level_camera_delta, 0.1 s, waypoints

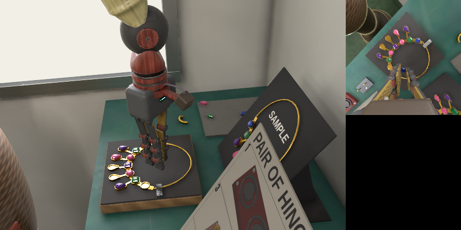R -60 487 578, 0 100 1, 60 -1 80, 14. Camera 567, -3 55 83, 100 6 0

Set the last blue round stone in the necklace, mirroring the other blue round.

R474506470499488500497
